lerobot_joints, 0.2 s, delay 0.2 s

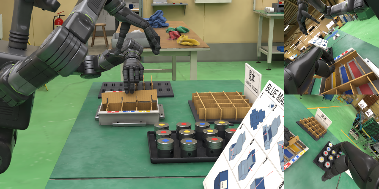R joints 144 55 -83 110 -84 99 -124, 447 -227 274, 0 0 -100, 100 0 0, 96, tips 15 -12 123, 21 106 124, 4 106 125, -13 107 122, -28 104 102. L joints 84 36 -59 103 118 -62 -40, 452 -6 91, -7 -43 -90, 13 89 -44, 1, tips 14 -39 122, 22 -55 124, 4 -55 123, -10 -40 65, -21 -39 60. Torso joints 149. Base. Camera 233 -1532 486, 17 95 -26, 98 -18 -2
{"right_j1.pos": 144.1, "right_j2.pos": 54.8, "right_j3.pos": -83.4, "right_j4.pos": 110.4, "right_j5.pos": -83.8, "right_j6.pos": 98.8, "right_j7.pos": -123.8, "right_grip.pos": 100, "right_thumb_x.pos": 15.0, "right_thumb_y.pos": -12.0, "right_thumb_z.pos": 123.1, "right_index_x.pos": 21.1, "right_index_y.pos": 105.6, "right_index_z.pos": 124.2, "right_middle_x.pos": 4.0, "right_middle_y.pos": 106.3, "right_middle_z.pos": 125.3, "right_ring_x.pos": -12.5, "right_ring_y.pos": 106.7, "right_ring_z.pos": 121.6, "right_little_x.pos": -28.1, "right_little_y.pos": 104.4, "right_little_z.pos": 102.2, "left_j1.pos": 84.3, "left_j2.pos": 36.2, "left_j3.pos": -58.7, "left_j4.pos": 102.6, "left_j5.pos": 118.3, "left_j6.pos": -61.8, "left_j7.pos": -40.4, "left_grip.pos": 1, "left_thumb_x.pos": 13.9, "left_thumb_y.pos": -38.6, "left_thumb_z.pos": 121.8, "left_index_x.pos": 21.5, "left_index_y.pos": -55.0, "left_index_z.pos": 123.6, "left_middle_x.pos": 3.8, "left_middle_y.pos": -54.9, "left_middle_z.pos": 123.1, "left_ring_x.pos": -9.6, "left_ring_y.pos": -40.2, "left_ring_z.pos": 65.5, "left_little_x.pos": -21.2, "left_little_y.pos": -39.0, "left_little_z.pos": 59.8, "t1.pos": 148.5, "forward.pos": 0.0, "left.pos": 0.0, "turn_left.pos": 0.0}

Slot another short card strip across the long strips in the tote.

{"right_j1.pos": 144.1, "right_j2.pos": 54.8, "right_j3.pos": -83.4, "right_j4.pos": 110.4, "right_j5.pos": -83.8, "right_j6.pos": 98.8, "right_j7.pos": -123.8, "right_grip.pos": 100, "right_thumb_x.pos": 14.9, "right_thumb_y.pos": -12.0, "right_thumb_z.pos": 123.1, "right_index_x.pos": 21.1, "right_index_y.pos": 105.6, "right_index_z.pos": 124.3, "right_middle_x.pos": 3.9, "right_middle_y.pos": 106.3, "right_middle_z.pos": 125.3, "right_ring_x.pos": -12.6, "right_ring_y.pos": 106.7, "right_ring_z.pos": 121.6, "right_little_x.pos": -28.2, "right_little_y.pos": 104.3, "right_little_z.pos": 102.2, "left_j1.pos": 83.8, "left_j2.pos": 37.2, "left_j3.pos": -57.9, "left_j4.pos": 102.3, "left_j5.pos": 119.1, "left_j6.pos": -63.0, "left_j7.pos": -41.4, "left_grip.pos": 1, "left_thumb_x.pos": 13.9, "left_thumb_y.pos": -39.8, "left_thumb_z.pos": 121.5, "left_index_x.pos": 21.6, "left_index_y.pos": -54.3, "left_index_z.pos": 123.3, "left_middle_x.pos": 3.9, "left_middle_y.pos": -54.3, "left_middle_z.pos": 123.0, "left_ring_x.pos": -9.6, "left_ring_y.pos": -40.3, "left_ring_z.pos": 66.4, "left_little_x.pos": -20.8, "left_little_y.pos": -38.7, "left_little_z.pos": 59.2, "t1.pos": 148.6, "forward.pos": 0.0, "left.pos": 0.0, "turn_left.pos": 0.0}
